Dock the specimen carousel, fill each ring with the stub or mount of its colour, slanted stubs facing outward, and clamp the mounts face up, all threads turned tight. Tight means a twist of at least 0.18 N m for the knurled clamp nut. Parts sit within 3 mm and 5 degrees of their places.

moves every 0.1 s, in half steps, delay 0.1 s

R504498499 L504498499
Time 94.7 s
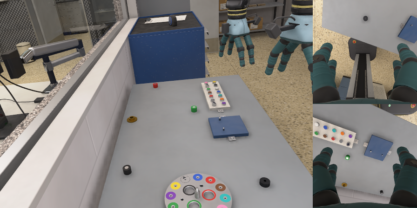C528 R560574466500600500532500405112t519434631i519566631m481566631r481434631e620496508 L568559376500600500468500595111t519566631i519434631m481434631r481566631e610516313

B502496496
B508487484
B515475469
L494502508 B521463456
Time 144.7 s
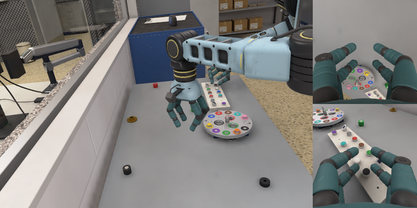C528 R556621528442539428422500563020t519482631i519518631m481519631r481481631e655570546 L510597403500600499418500557030t518523631i519477631m481478631r481523631e559538345

hold
R502504499500500500500
hold
hold
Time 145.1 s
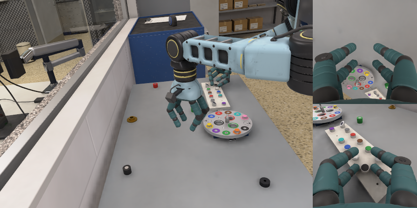C528 R556624529442539429422500563020t519482631i519518631m481519631r481481631e654571545 L510597403500600499418500557030t518523631i519477631m481478631r481523631e559538345

hold
Rt500506500i500494500m500495500r500505500
hold
Rt500506500i500494500r500506500
Rt500506500i500494500m500494500r500506500
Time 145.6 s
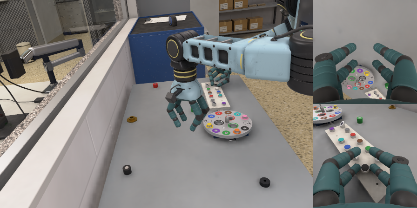C528 R556624529442539429422500563011t519486631i519514631m481517631r481484631e654571545 L510597403500600499418500557030t518523631i519477631m481478631r481523631e559538345

Rt500506500i500494500m500499500r500501500
Rt500506499i500494499r500501499
R501500497t500506500i500494500
Rt500502499i500496498m500493498r500508498
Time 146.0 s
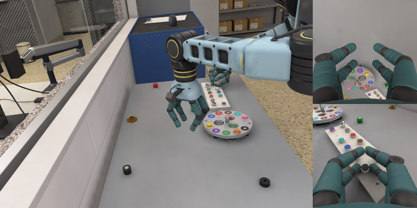C528 R556624529442539429422500563000t519493631i519508631m481516632r481484632e654571545 L510597403500600499418500557030t518523631i519477631m481478631r481523631e559538345

R502494499t500505497i500491495m500487495r500514495
R502486499t500501498i500496497m500492498r500508498
R501474497i500497498
R501466497
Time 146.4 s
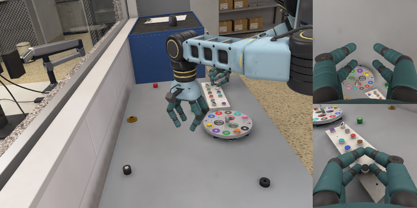C528 R556622529442539429422500563000t519494630i519506630m481516632r481486632e654571546 L510597403500600499418500557030t518523631i519477631m481478631r481523631e559538345

R493464486
R477464466e496488512
R461466438e485492516
R447468411e472494523
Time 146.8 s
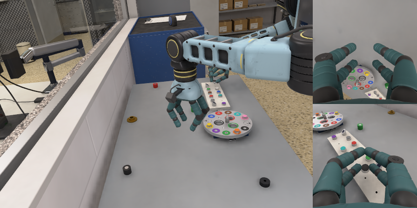C528 R553617526442539429422500563000t519493630i519507630m481516632r481486632e655569546 L510597403500600499418500557030t518523631i519477631m481478631r481523631e559538345

R441468394e462496524
R443470382e453494530
R449470376
R456472371
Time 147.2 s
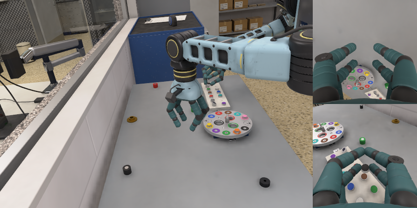C528 R543612508442540429422500563000t519493630i519507630m481516632r481486632e649567551 L510597403500600499418500557030t518523631i519477631m481478631r481523631e559538345

R464472370
R474474367
R485478374500500500500
R497482386e413488518
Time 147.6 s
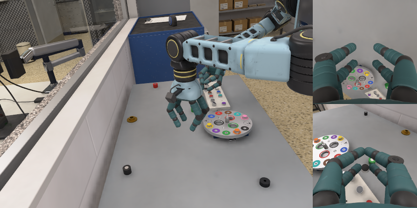C528 R536607485442539429422500563000t519493630i519507630m481516632r481486632e636564557 L510597403500600499418500557030t518523631i519477631m481478631r481523631e559538345

R504484399
R513484393
R521486382
R532492376
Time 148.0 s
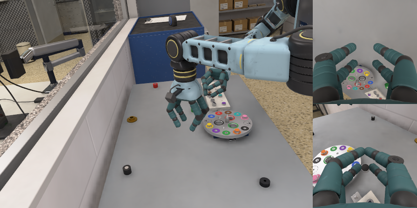C528 R537605466443539428422501563000t519493630i519507630m481516632r481486632e627570556 L510597403500600499418500557030t518523631i519477631m481478631r481523631e559538345

R542496374
R557504380
R570512388
R579528401
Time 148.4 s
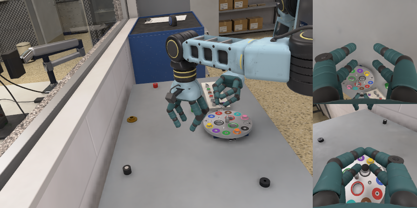C528 R545605445442539429422500563000t519493630i519507630m481516632r481486632e633590536 L510597403500600499418500557030t518523631i519477631m481478631r481523631e559538345

R580544416
R568554440
R547558464500500500500
R526544482
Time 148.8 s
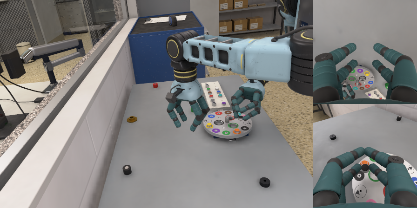C528 R558613431442539429423500563000t519493630i519507630m481516632r481486632e645594522 L510597402500600499418500557030t518523631i519477631m481478631r481523631e559538345

R511524494
hold
hold
hold
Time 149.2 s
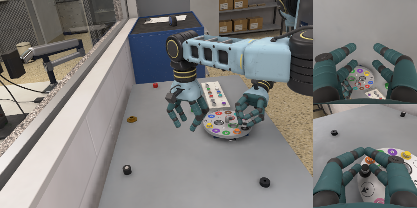C528 R560617429442539429423500563000t519493630i519507630m481516632r481486632e648593521 L510597403500600499418500557030t518523631i519477631m481478631r481523631e559538345

R503500501
R503502503
hold
R503506501
R503510501
R502516499
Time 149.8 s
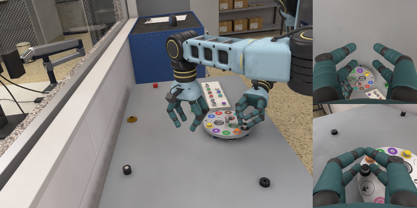C528 R560618430442539429423500563000t519493630i519507630m481516632r481486632e648593521 L510597403500600499418500557030t518523631i519477631m481478631r481523631e559538345

hold
hold
hold
R503500501
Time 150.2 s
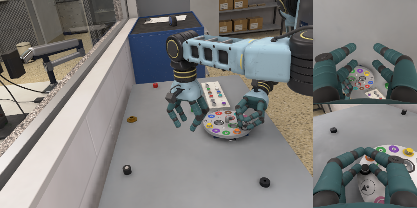C528 R560620430442539429423500563000t519493630i519507630m481516632r481486632e648593521 L510597403500600499418500557030t518523631i519477631m481478631r481523631e559538345

hold
hold
hold
Rt500501500i500499499m500494498r500506498
Rt500496500i500504500m500497498r500502498
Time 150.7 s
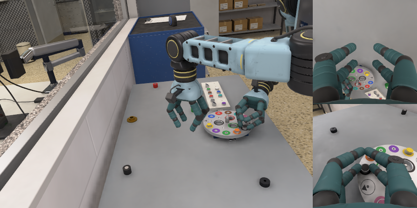C528 R560620430442539429423500563000t519493630i519507630m481516632r481486632e648593521 L510597403500600499418500557030t518523631i519477631m481478631r481523631e559538345

Rt500490501i500510501m500501499r500498499
Rt500489501i500511501m500503500r500496500
Rm500503500r500496500
Rt500496500m500503500
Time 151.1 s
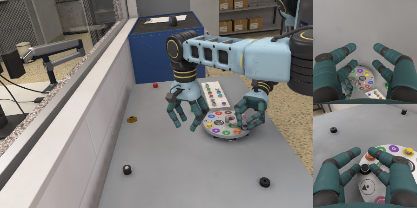C528 R560620430442539429423500563015t519484631i519515631m481517631r481483631e648593521 L510597403500600499418500557030t518523631i519477631m481478631r481523631e559538345

Rr500499500
hold
R500494500
R500482500
R492466507
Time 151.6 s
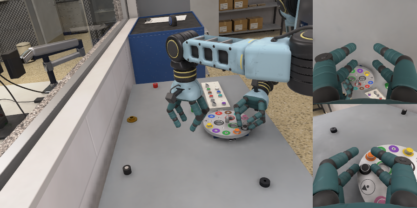C528 R560620430442539429423500563020t519482631i519518631m481519631r481481631e648593521 L510597403500600499418500557030t518523631i519477631m481478631r481523631e559538345

R478452516m500499500
R457446534500502500500
R434444553
R422450573502506499500
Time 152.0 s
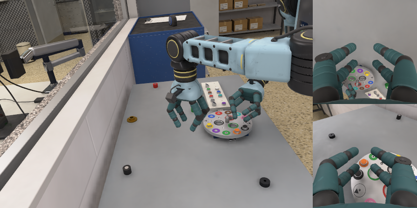C528 R555612433442540429423501564021t519481631i519518631m481519631r481481631e645594522 L510597402500600499418500557030t518523631i519477631m481478631r481523631e559538345

R418458587502508499500e434490560
R424464597504512499500
R431470605504514499500
R440476611505518496500
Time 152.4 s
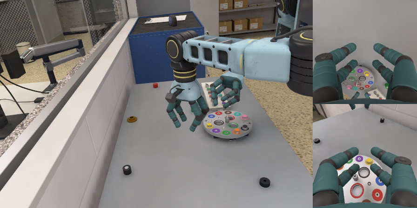C528 R541605448439541432426500567021t519481631i519518631m481518631r481481631e635592532 L510597403500600499418500557030t518523631i519477631m481478631r481523631e559538345

R450482616505524496500
R462486618506528494500
R471492621508534493500
R481496619509538490500
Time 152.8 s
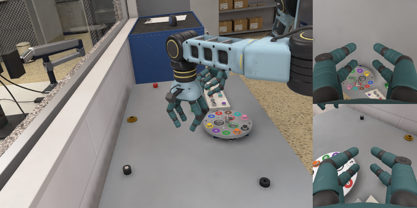C528 R532602469432545442436501577021t519481631i519518631m481518631r481481631e633586541 L510597403500600499418500557030t518523631i519477631m481478631r481523631e559538345

R492500615509542488500
R501504610508544487500
R509508601508546487500
R514510593507546485500
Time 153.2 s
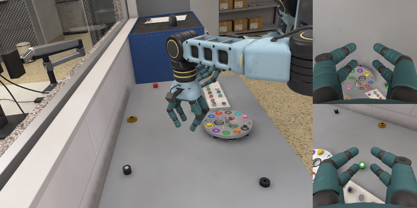C528 R530602489424553462455501589021t519481631i519518631m481518631r481481631e640584541 L510597403500600499418500557030t518523631i519477631m481478631r481523631e559538345

R517514588507546485500e534514464
R521514582507546485500e527514463
R523516577505546483500e523516462
R526518573503546484500e519518459
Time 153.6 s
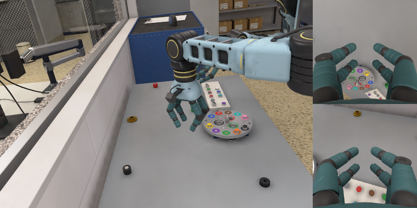C528 R532604504422561484480500598021t519481631i519518631m481518631r481481631e646586536 L510597403500600499418500557030t518523631i519477631m481478631r481523631e559538345

R527522569503546484500e514518461
R529526568501546485500
R531528568500546483500
R534534564498546484500
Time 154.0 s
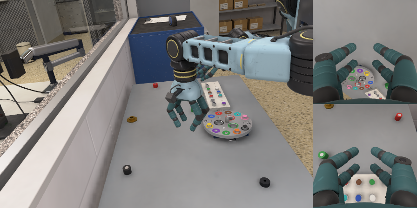C528 R536608517426567504506501600021t519481631i519518631m481518631r481481631e650588530 L510597403500600499418500557030t518523631i519477631m481478631r481523631e559538345

R535542562498546484500
R535550556498544484500
R528558543497538486500e501514466
R521558529499528490500e499510475
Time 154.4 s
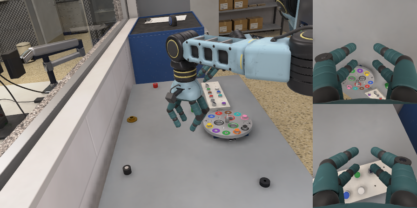C528 R542615528436574521532500595021t519481631i519518631m481518631r481481631e651591523 L510597403500600499418500557030t518523631i519477631m481478631r481523631e559538345

R513550512500516494500
R508536504
hold
R502506499500502500500
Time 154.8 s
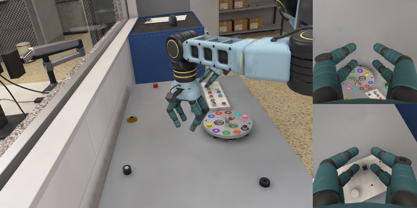C528 R544623531441577526541500591021t519481631i519518631m481518631r481481631e652592520 L510597403500600499418500557030t518523631i519477631m481478631r481523631e559538345

R502502499
R502500499
hold
Rt500505500i500495500m500495500r500505500
hold
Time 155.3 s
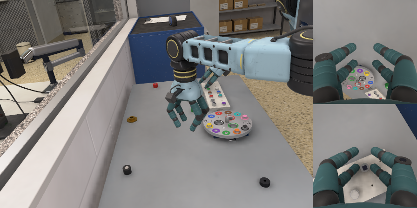C528 R544624531442577527541500591021t519481631i519518631m481518631r481481631e652592519 L510597403500600499418500557030t518523631i519477631m481478631r481523631e559538345

Rt500505500i500495500m500495500r500505500
Rt500505500i500495500m500500499r500501500
Rt500505500i500495500m500500499
Rt500505500i500495500
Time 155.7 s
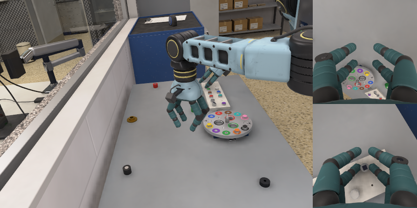C528 R544624530442577527541500591010t519487631i519513631m481516632r481484632e652592519 L510597403500600499418500557030t518523631i519477631m481478631r481523631e559538345

Rt500505500i500495500
Rt500505500i500495500m500500501
Rt500501500i500498500m500499500r500503499
Rt500503498i500495497m500494498r500508497
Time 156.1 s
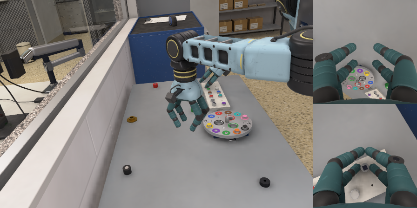C528 R544624530442577527541500591000t519493631i519508631m481517631r481484632e652592519 L510597403500600499418500557030t518523631i519477631m481478631r481523631e559538345

R502498499t500506496i500489494m500488495r500514495
R502490499t500509495i500485492m500483493r500517493
R502480499t500503499i500495498m500493498r500508498
R502470499t500501500i500498499m500496499r500504499
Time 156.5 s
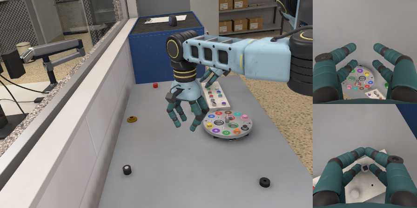C528 R544623530442577527541500591000t519494630i519506630m481516631r481486631e652592519 L510597403500600499418500557030t518523631i519477631m481478631r481523631e559538345

R499464496t500499500i500499499
R485466476500496500500t500500499r500505498e474510509
R470470451500492500500e456518507
R455478421500482500500e441522506
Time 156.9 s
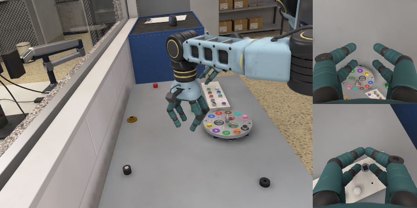C528 R543618529441577526541500591000t519493630i519507630m481516631r481486631e650593520 L510597403500600499418500557030t518523631i519477631m481478631r481523631e559538345

R448482402500470500500i500498499
R450488397500460500500t500502500i500497499
R459490402498454501500
R470494415498452501500
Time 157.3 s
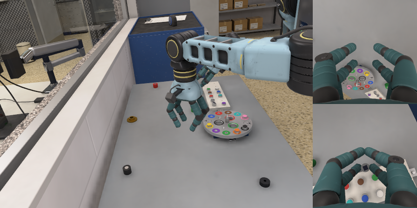C528 R534615514438577518527499596000t519493630i519507630m481516631r481486631e639597520 L510597403500600499418500557030t518523631i519477631m481478631r481523631e559538345

R477496425498450501500e468496529
R481498435498450501500
R485498441498450501500
R487498447498450501500
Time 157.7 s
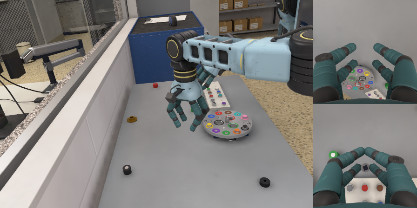C528 R529614500436577500499499600000t519493630i519507630m481516631r481486631e633597524 L510597403500600499418500557030t518523631i519477631m481478631r481523631e559538345

R491498450498450501500
R491498452500450500500
R494498453500450500500
R495498457498450501500
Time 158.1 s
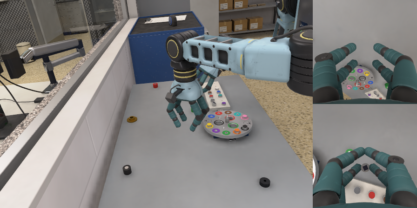C528 R527614491439577481470499595000t519493630i519507630m481516631r481486631e628595529 L510597403500600499418500557030t518523631i519477631m481478631r481523631e559538345

R496498459498450501500
R497498461498450501500
R499500462500450500500
R500498464500450500500
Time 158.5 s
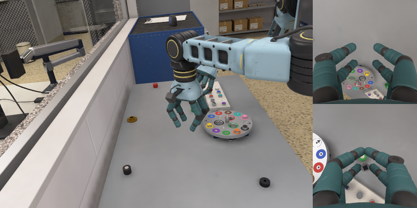C528 R526614483447577464444499583000t519493630i519507630m481516631r481486631e622593534 L510597403500600499418500557030t518523631i519477631m481478631r481523631e559538345

R500498464497452499500
R501498466497452499500
R501500466498452501500
R501498466500452500500
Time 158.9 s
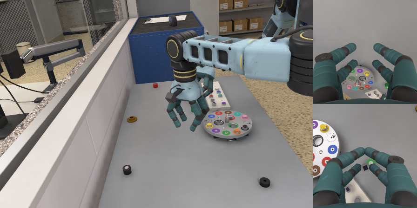C528 R526614476460577450422500563000t519493630i519507630m481516631r481486631e615591536 L510597403500600499418500557030t518523631i519477631m481478631r481523631e559538345

R501498466500452500500
R503500467500450500500
R504500469498450501500
R504500469498452501500
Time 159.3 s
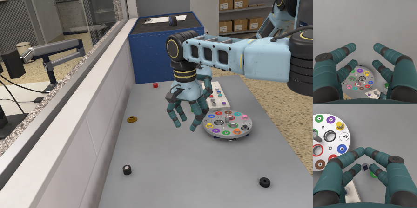C528 R526614470476577441407500538000t519493630i519507630m481516631r481486631e607590536 L510597403500600499418500557030t518523631i519477631m481478631r481523631e559538345

R504498469500452500500
R506498470500452500500
R506498470500452500500
R506500470500452500500
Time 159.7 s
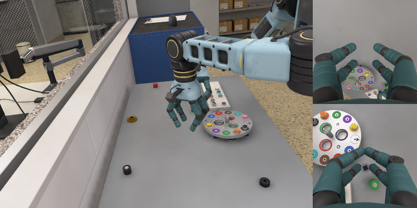C528 R527614465494577436400500510000t519493630i519507630m481516631r481486631e598588533 L510597403500600499418500557030t518523631i519477631m481478631r481523631e559538345

R506500470500452500500
R506500470500452500500
R508500469500452500500
R508500469500452500500
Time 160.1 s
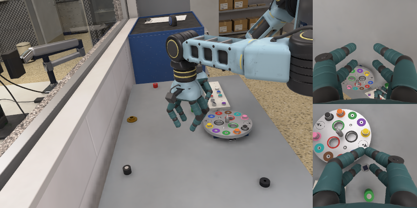C528 R529614459512577437402500481000t519493630i519507630m481516631r481486631e589587528 L510597403500600499418500557030t518523631i519477631m481478631r481523631e559538345

R508502469500452500500
R509502467500452500500
R511502466500452500500
R513502466500452500500
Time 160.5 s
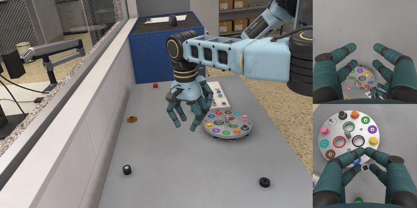C528 R530615454530576443412500453000t519493630i519507630m481516631r481486631e581584521 L510597403500600499418500557030t518523631i519477631m481478631r481523631e559538344

R513504466500452500500
R514508467500454500500e459474457
R513510472501460502500e463472467
R510508481501474502500e474478480
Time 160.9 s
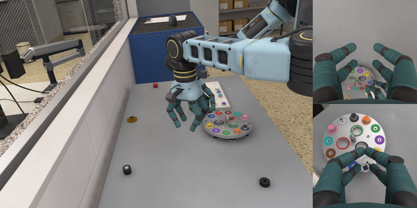C528 R532616448546576454429500430000t519493630i519507630m481516631r481486631e573581513 L510597403500600499418500557030t518523631i519477631m481478631r481523631e559538344

hold
hold
hold
hold
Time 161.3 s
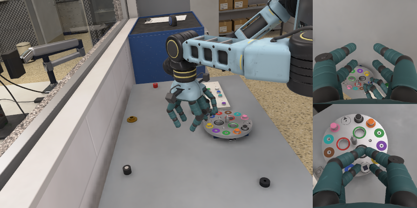C528 R534617446550577460437500422000t519493630i519507630m481516631r481486631e570578511 L510597403500600499418500557030t518523631i519477631m481478631r481523631e559538344

R503504501
R504508501
R504514501
R504516501
R504512501
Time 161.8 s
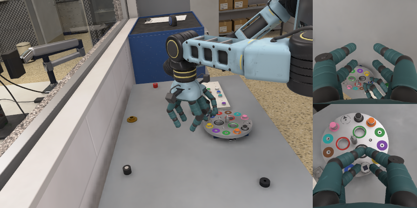C528 R534618446550577460437500422000t519493630i519507630m481516631r481486631e570579511 L510597402500600499418500557030t518523631i519477631m481478631r481523631e559538344

hold
hold
hold
hold
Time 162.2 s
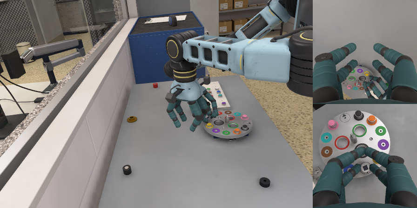C528 R534620446550577460437500422000t519493630i519507630m481516631r481486631e571579511 L510597403500600499418500557030t518523631i519477631m481478631r481523631e559538344

Rt500498500i500501500m500497499r500503499
Rt500493501i500507501m500500499r500499500
Rt500489501i500511501m500502500r500496500
Ri500511501m500502500r500496500
Rt500494500i500507500r500496500
Rr500498500
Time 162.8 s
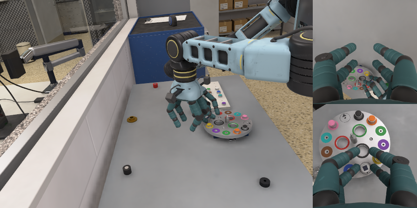C528 R534620446550577460437500422017t519483632i519516631m481518631r481483631e571579511 L510597402500600499418500557030t518523631i519477631m481478631r481523631e559538344

hold
R500498500
R500486500
R501472502
R504454516499504496500e494482524
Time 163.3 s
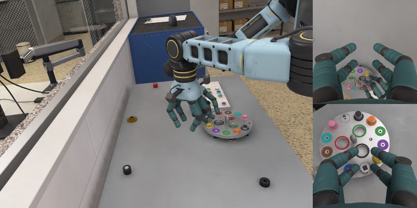C528 R534619446550577460437500422020t519482631i519518631m481518631r481481631e571579511 L510597402500600499418500557030t518523631i519477631m481478631r481523631e559538344

R506446536496510495500e499480549
R512452570492516490500e517478583
R519464600487522488500e536486600
R524480619484528485500e557494605
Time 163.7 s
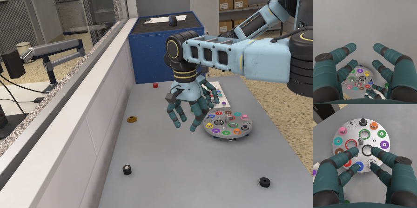C528 R535611453549574454432500427020t519482631i519518631m481518631r481481631e571576518 L510597402500600499418500557030t518523631i519477631m481478631r481523631e559538344

R524492627481532483500
R525502629481534483500
R523508630479536484500
R525514629479536484500
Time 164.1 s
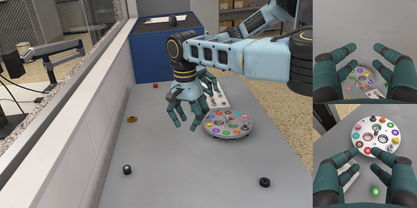C528 R538609474545564437419499441020t519482631i519518631m481518631r481481631e583576537 L510597403500600499418500557030t518523631i519477631m481478631r481523631e559538344

R524520627478536487500
R524524627478534487500
R524528627477532489500
R525532623480530492500
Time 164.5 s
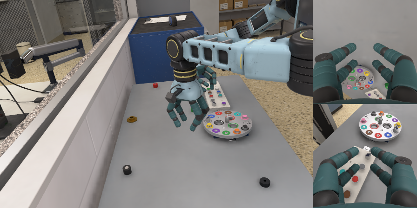C528 R542613496534551421408500460020t519482631i519518631m481518631r481481631e597574548 L510597403500600499418500557030t518523631i519477631m481478631r481523631e559538344

R525534616483526493500
R522536598486520497500
R518536574490514497500
R512534540495508498500
